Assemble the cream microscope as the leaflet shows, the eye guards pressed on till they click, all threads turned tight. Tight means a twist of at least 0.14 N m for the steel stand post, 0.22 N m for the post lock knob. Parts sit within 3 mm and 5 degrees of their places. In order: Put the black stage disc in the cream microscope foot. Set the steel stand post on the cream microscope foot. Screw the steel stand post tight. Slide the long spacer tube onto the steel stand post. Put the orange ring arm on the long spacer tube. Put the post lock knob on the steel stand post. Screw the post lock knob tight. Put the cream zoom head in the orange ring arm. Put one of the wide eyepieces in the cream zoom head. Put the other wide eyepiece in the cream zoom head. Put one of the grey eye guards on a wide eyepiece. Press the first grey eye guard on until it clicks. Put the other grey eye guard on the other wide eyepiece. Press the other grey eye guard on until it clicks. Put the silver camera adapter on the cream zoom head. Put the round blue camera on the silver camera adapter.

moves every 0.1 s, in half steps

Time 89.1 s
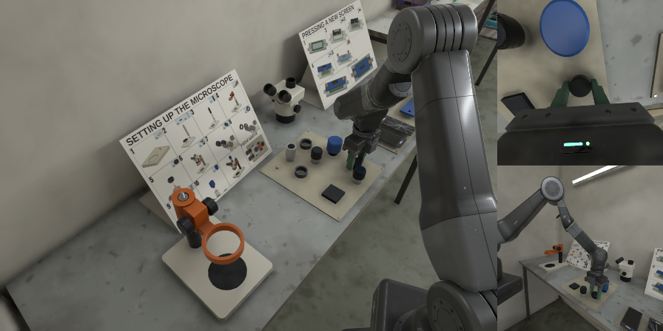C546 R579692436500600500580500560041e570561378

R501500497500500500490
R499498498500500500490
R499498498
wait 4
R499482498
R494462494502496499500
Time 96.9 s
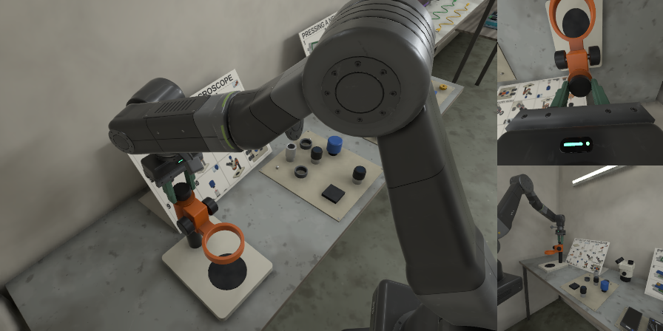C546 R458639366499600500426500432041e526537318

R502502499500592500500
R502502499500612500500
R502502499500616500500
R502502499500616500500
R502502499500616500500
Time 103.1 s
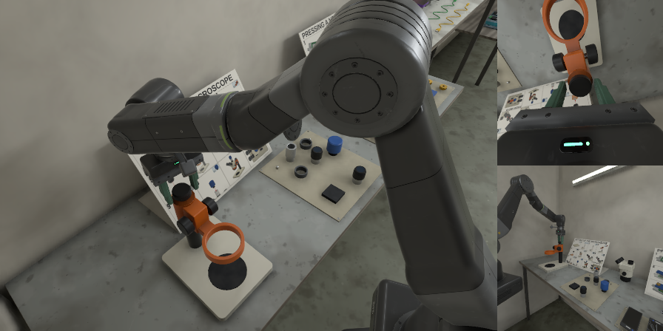C546 R458639366500600500423500436046e525538318

R502498499500496500460
R502500499500500500490
R502500499500502500490
R502500499500508500490
R502500499500548500500
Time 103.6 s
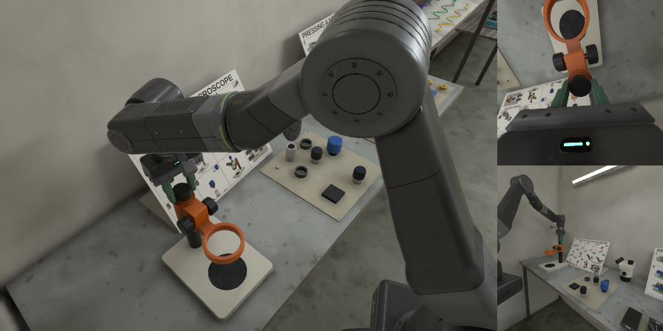C546 R458639366500600500420500440040e525538318

R502500499500592500500
R502500499500610500500
R502500499500612500500
R502500499500612500500
R502500499500614500500
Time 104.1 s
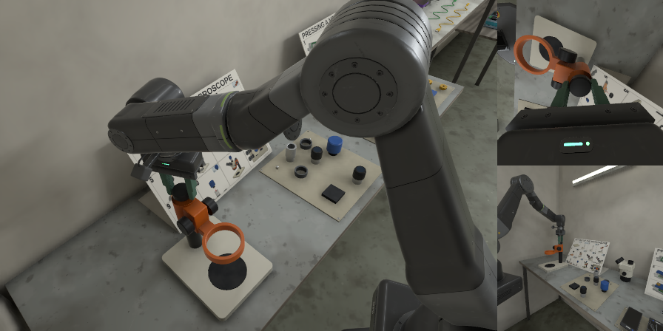C546 R458639366500600500408500539040e525538318

R502500499502614499500
R502500499502612499500
R502500499500612500500
R502500499500614500500
R502500499500614500500
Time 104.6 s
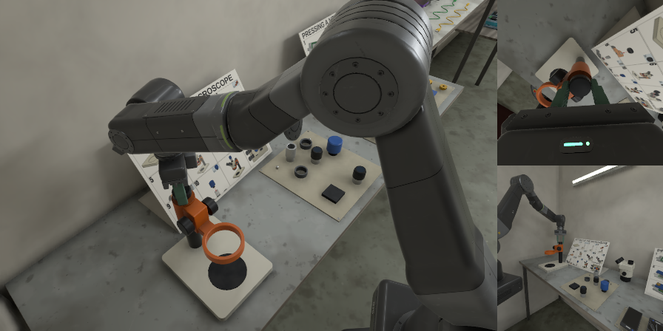C546 R458639366500600500492500600040e525538318

R502500499500612500500
R502500499500612500500
R502500499500614500500
R502500499500614500500
R502500499500612500500
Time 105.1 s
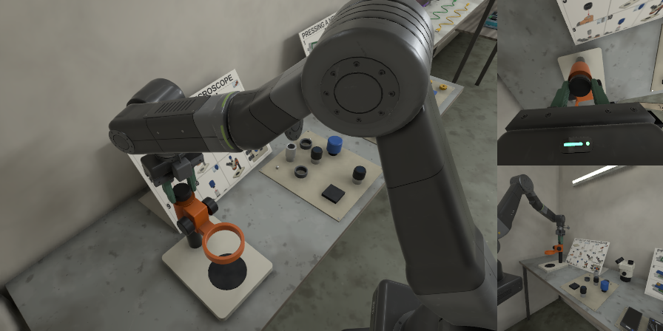C546 R458639366500600500584501554040e525538318

R502500499500612500500
R502500499500614500500
R502500499499614498500
R502500499499612498500
R502500499500612500500
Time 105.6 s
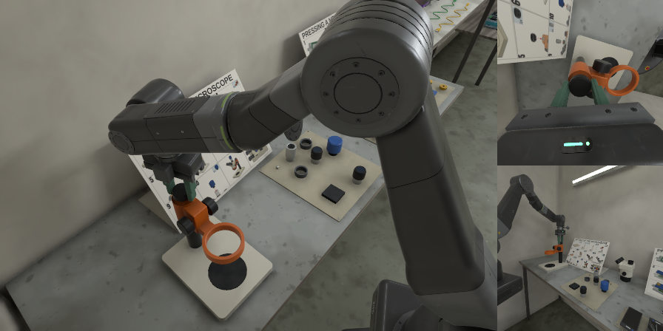C546 R458640366500600500587500451040e525538318

R502500499500614500500
R502500499499614498500
R502500499500612500500
R502500499500612500500
R502500499500606500500
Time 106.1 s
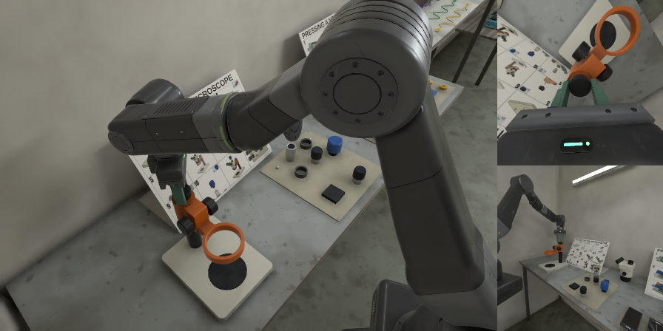C546 R458640366500600500498500400040e525538318

R502500499500566500500
hold
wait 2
R504500499500500500513
hold
hold
